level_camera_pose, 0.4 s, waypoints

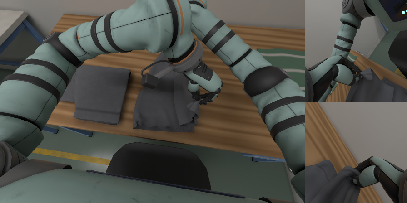R 127 390 520, 14 98 14, 2 -15 99, 0, tips 15 36 103, 18 49 105, 4 48 105. L 112 290 141, 9 100 -3, -94 9 34, 0, tips 14 -37 103, 19 -48 106, 3 -44 104. Base. Head 8 55. Camera 1301, -2 91 42, 100 2 0
R532598380514598514502485599000t500500500i500500500m500500500 L528572285509600497406509534000t500500500i500500500m500500500 B500500500 E500500

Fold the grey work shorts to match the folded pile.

R529599380516597516501484599000t502525486i498480490m500491496 L522579286512599495408513538000t502475486i497523489m501507496
